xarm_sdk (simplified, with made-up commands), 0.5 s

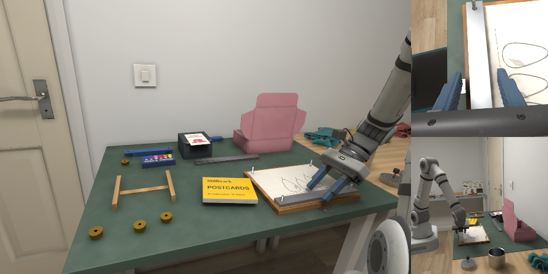R 332 -185 41, 9 63 -77, 99 -15 0, 46. Camera 28 328 376, 84 -41 -35, -43 -90 4
arm.set_servo_cartesian([331.6, -185.2, 41.0, -179.7, -39.6, 81.0])
arm.set_gripper_position(358)

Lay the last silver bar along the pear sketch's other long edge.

arm.set_servo_cartesian([368.5, -178.7, 78.7, -185.2, -36.1, 65.5])
arm.set_gripper_position(444)
